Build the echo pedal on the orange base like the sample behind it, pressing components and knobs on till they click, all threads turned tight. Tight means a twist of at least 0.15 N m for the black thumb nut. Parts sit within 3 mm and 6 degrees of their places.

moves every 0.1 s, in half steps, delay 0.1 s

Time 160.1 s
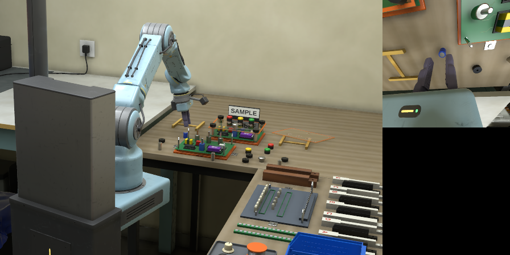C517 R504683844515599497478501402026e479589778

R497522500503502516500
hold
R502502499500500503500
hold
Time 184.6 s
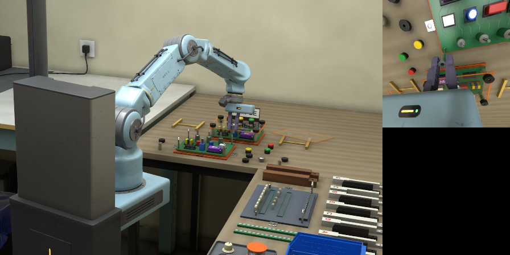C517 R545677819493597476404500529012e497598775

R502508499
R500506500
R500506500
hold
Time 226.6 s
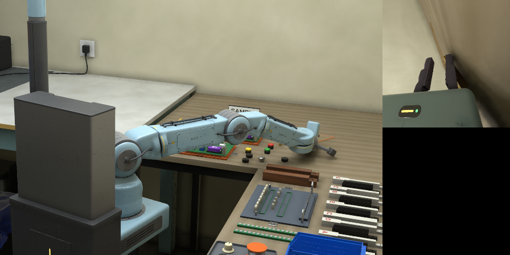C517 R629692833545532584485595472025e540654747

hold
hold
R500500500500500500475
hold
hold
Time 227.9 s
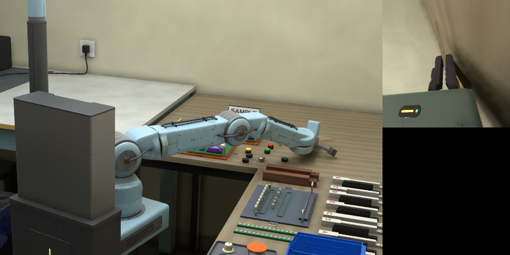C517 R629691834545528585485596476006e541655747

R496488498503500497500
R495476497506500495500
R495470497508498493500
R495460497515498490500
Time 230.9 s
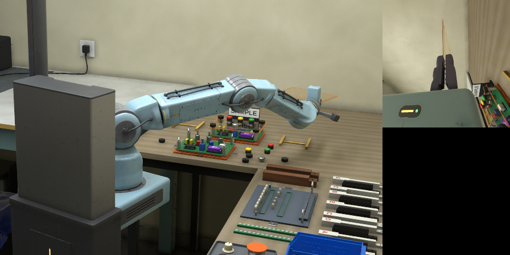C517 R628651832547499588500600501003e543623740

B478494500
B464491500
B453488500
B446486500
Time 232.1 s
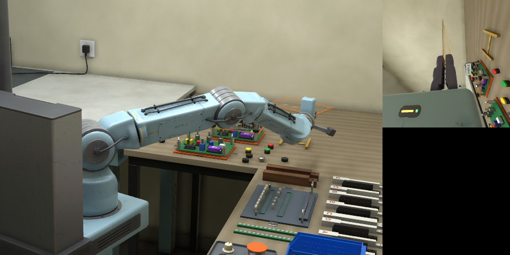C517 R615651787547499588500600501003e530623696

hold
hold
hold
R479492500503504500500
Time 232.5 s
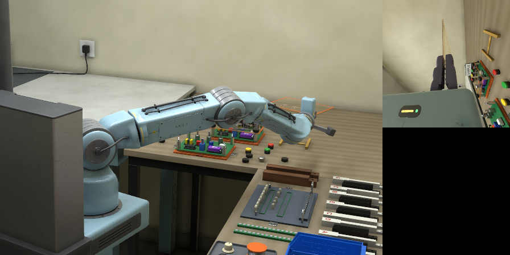C517 R615651789547499588500600501003e530623697

R457488500503510500500
R439494503500514500500
R432510504500516500500e480438499
R426518503500518500500e478448506
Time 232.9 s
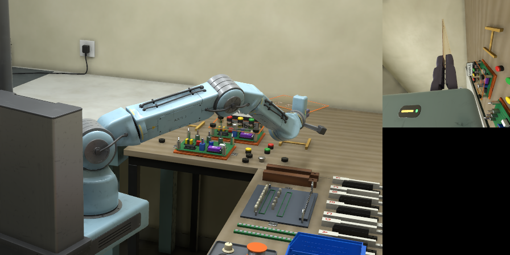C517 R607650789553499585500600502003e528612695

R418520503500520500500e472454516
R408522503500522500500e465458527
R402524503501522502500e464466531
R402524503501524502500e466478534
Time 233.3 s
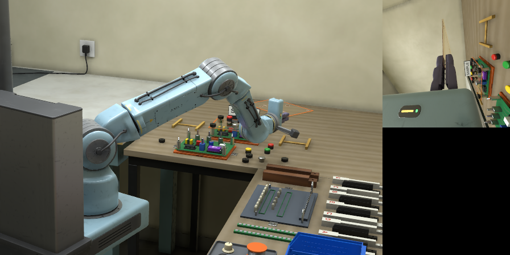C517 R589655790565499576500600501003e523602699

R398524504500524500500e466486537
R396524505500524500500e467496542
R396524505502524499500
R399524506502522499500
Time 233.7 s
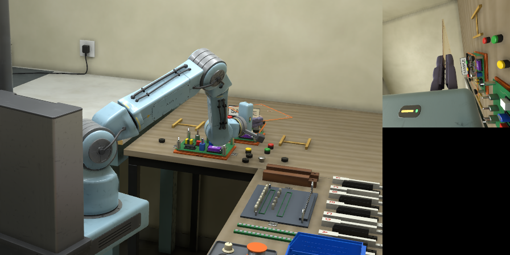C517 R567660791578500563499600501003e515598707

R396524505503522500500
R398524504503524500500e461524553
R395524504502524499500e456530556
R396524505502524499500e448530559
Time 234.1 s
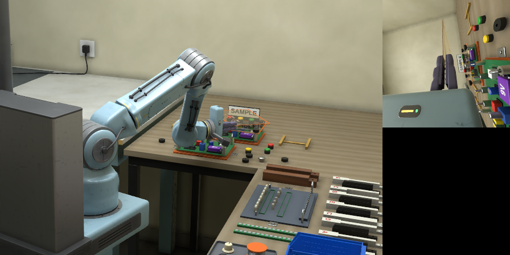C517 R544666791588500548499600501003e507601717

R393524505503524500500e437530562
R395524507503524500500e427528563
R398522504502524499500e418526561
R403524504502522499500e411524556
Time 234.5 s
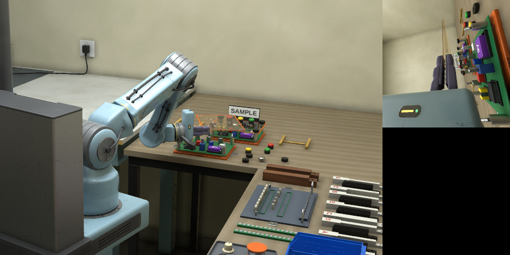C517 R521672792595501531499600501003e494606730

R427528505504516499500e427526544
R453530504504510499500e450526530
R480520501
hold
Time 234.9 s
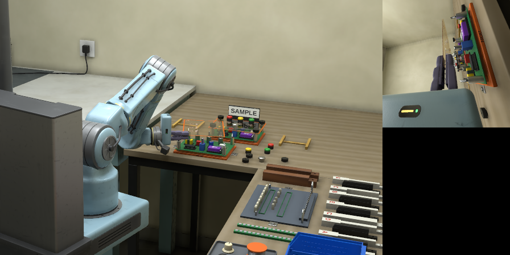C517 R505678792598501518499600501003e479612740

hold
hold
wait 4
R501500502
hold
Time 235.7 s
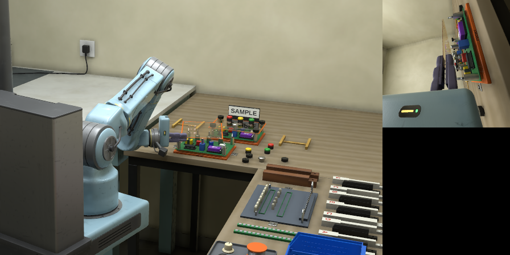C517 R504679793598501518499600502003e478612741

hold
R500498500
hold
Re490496504
Re471486506
Re457484511
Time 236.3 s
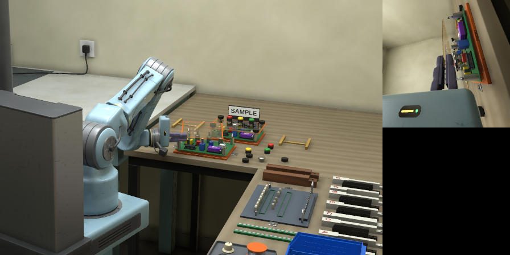C517 R505679793598501518499600502003e478612741

R500500500500502497500e451484511
Re450484509
R500498500e453484507
Re446484507
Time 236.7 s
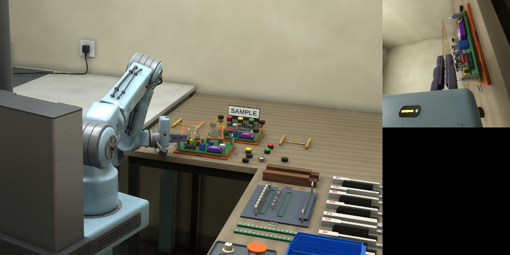C517 R505679793598500517500600501003e469609743

R499498498e444486506
Re461492504
hold
hold
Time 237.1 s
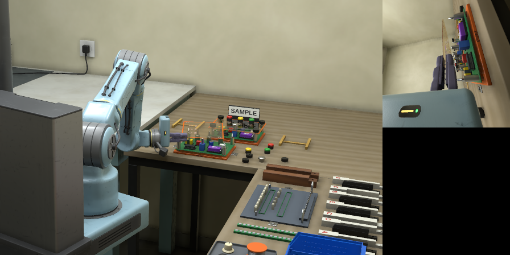C517 R505678793598500518500600501003e459607745

hold
R503508500501502502500
R504514499
R504514499
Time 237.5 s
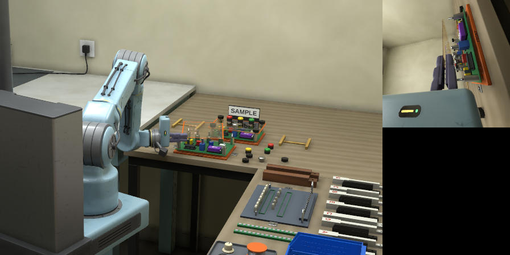C517 R505679793599501517499600502003e458607745

R500508500
R500506500
hold
hold
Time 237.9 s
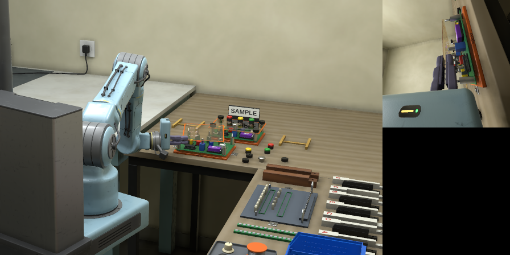C517 R505681793599500517500600502003e458609745

R500504500500500503510
hold
R500502500498500501500
hold
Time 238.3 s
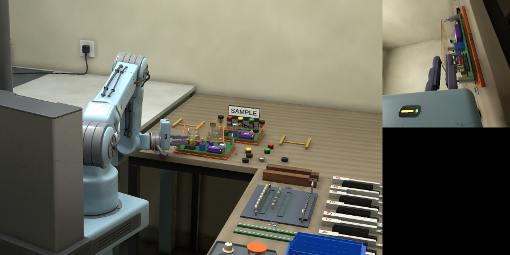C517 R505682793599501517499600502016e458609745

hold
R500502500
R497504500
R480502496
R464498492498496501500
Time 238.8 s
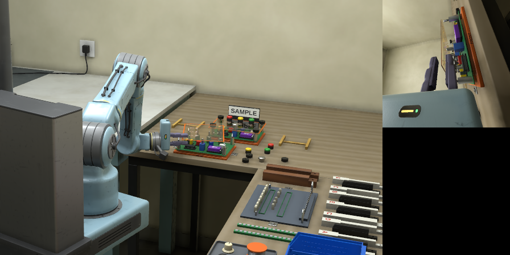C517 R505682793599501517499600502016e458609746

R469490482498482507500
R487482469496464511500
R508478467495454512500
R519482470492450515500
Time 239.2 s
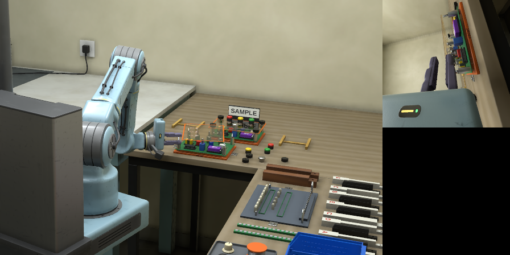C517 R499680789595505530495600500016e457601743

R526482469490448516500e580436446
R529484475492450515500e583446444
R529490485492454512500e573458447
R532494491491456511500e570464447
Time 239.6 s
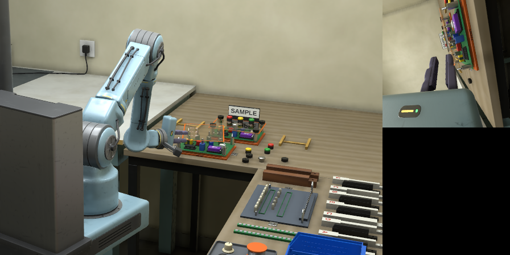C517 R504676782576517562486599490016e472588732

R532492491489456509500
R532492494488458508500
R531494499488460508500
R532494504490460506500
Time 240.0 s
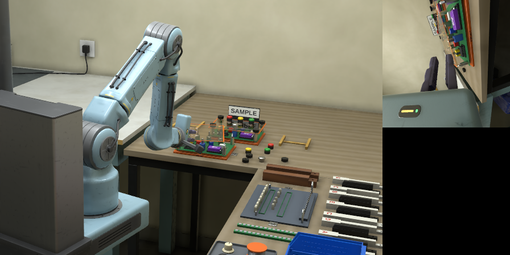C517 R511674780551527582485596477016e485580721

R532494504488460505500
R531494505488460505500
R528498510487460503500
R527502516487460501500
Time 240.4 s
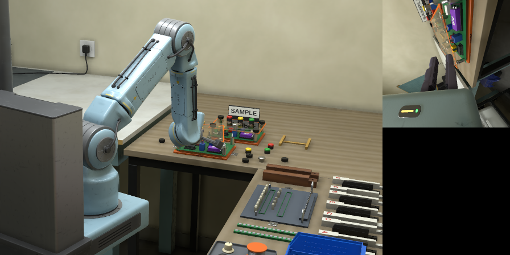C517 R518673781524537590490593465016e494577711

R527502519487460501500e528510484
R529502518487460501500e516516500
R527504519487458501500e506522516
R523506520487460501500e509528519
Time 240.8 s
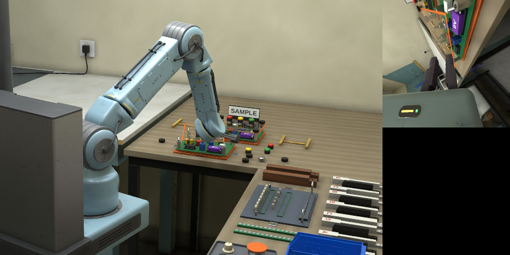C517 R524673784497545589501589455016e499579708

R513506512492476499500
hold
hold
hold
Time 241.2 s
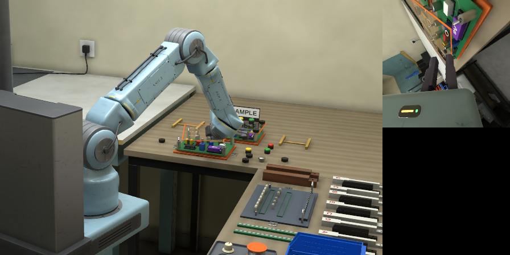C517 R527674787482551584510586450016e500583711

hold
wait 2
R498506501510500502500
R498512501522500504500
R501520502533500508500
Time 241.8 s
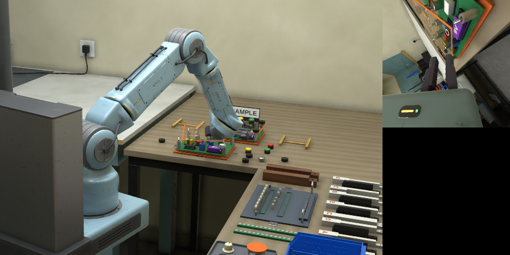C517 R527675787481548586510588453016e501584711

R501520502539500508500
R500522500542500509500
R500522500542500509500
R502516499533500508500
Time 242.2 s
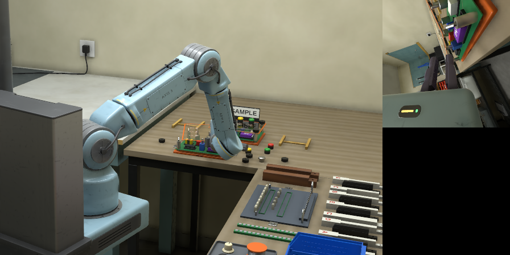C517 R527679787479522595505598478016e514596707

R500512500524500506500
R495504512515500503500
R493500525507500502500
R494498529504498502500
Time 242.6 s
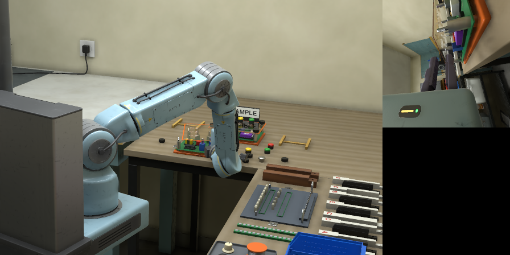C517 R527682788479502598501600498016e521608705

R494498527504500502500
R497500515
hold
R500500500
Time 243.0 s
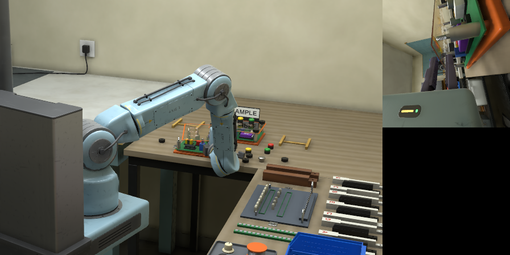C517 R526681793479499598500600501016e520610707

hold
R500500500500500500484
R500496500
R497492500500502500500
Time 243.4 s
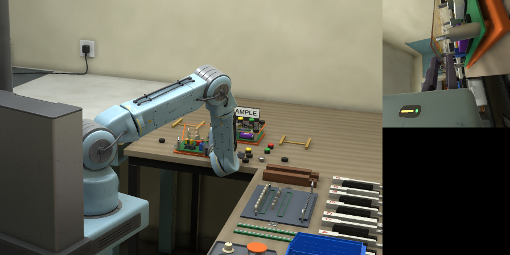C517 R526681793479499598500600501011e520610707

R487480503500516500500
R477470507500534500500
R470476508502546499500e492474497
R467492508502550499500e509502489
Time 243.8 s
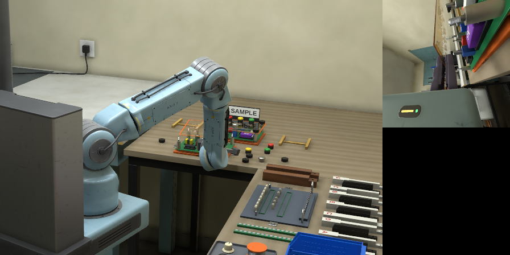C517 R522677794497499600500600501003e518604707

R466498506501552502500e518528493
R463496506501552502500e521548497
R464498505500552500500e526568499
R466498503502552499500e524592506
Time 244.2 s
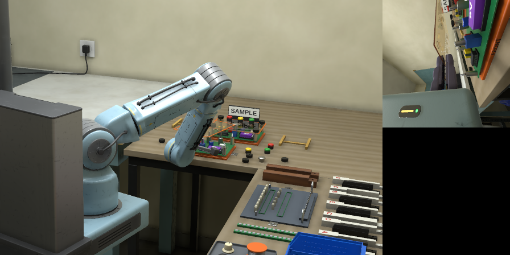C517 R515676796536499593499600501003e520608706

R464496502502552499500e508600522
R467504502500548500500e486590542
R471516504500540500500e476580545
R480516501502526499500
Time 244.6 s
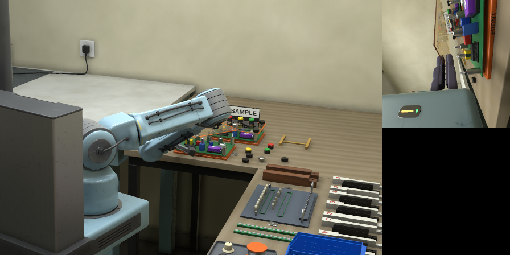C517 R507677796568501573499600500003e522628711

hold
R500500500
hold
hold
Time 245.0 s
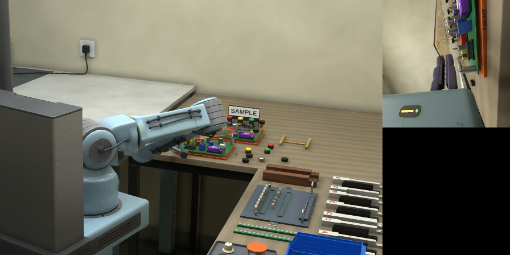C517 R506679796574500568499600501003e520636714

hold
Re497494503
Re483470517
Re473450526
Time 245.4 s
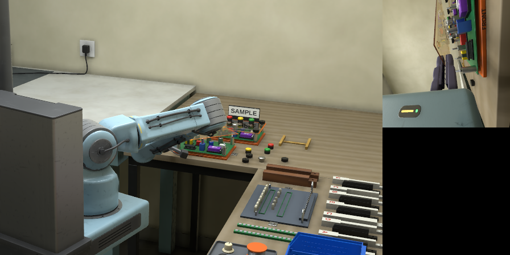C517 R506679796574500568499600501003e520635715

R502498499e462438530
Re461444528
Re457446530
Re452448531
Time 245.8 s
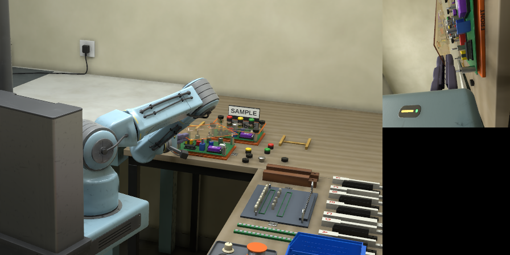C517 R506679796573500568499600501003e513623721

R501502502e445448532
R502500499500502500500e444454530
Re443460529
R502500499e437460528
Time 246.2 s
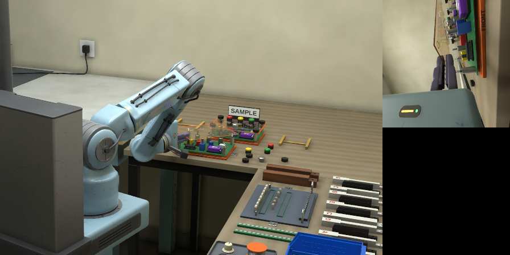C517 R506679796574500568499600501003e501612727

Re434464528
Re433470526
Re434474525
R502500499e433480524
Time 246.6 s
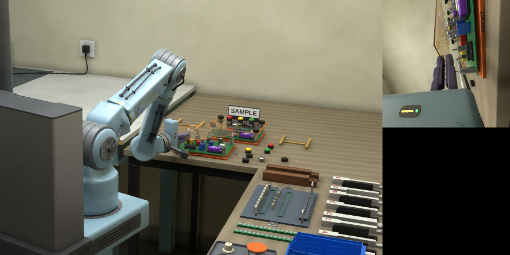C517 R506679796573500568499600501003e488604733

Re432484522
R500500500500502497500e433488521
R500498500e432490519
R502498499e439494516
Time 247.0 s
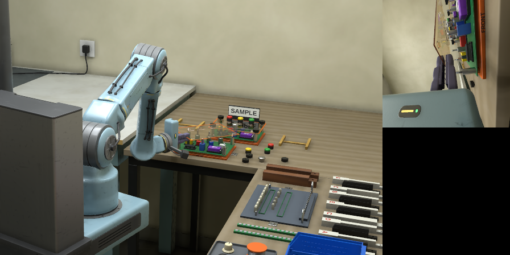C517 R506679796574500568499600501003e473600738

hold
hold
hold
hold
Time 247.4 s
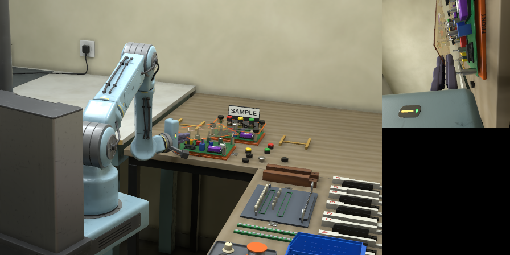C517 R506679796574500568499600501003e465600740

R498506501
R500514500
R500514500
R500510500501500502500
hold
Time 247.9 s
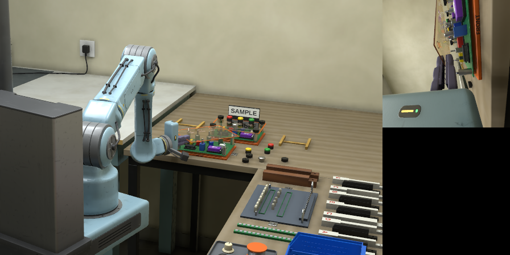C517 R506681796574499568500600501003e465602741

hold
hold
R500504500498498501510
hold
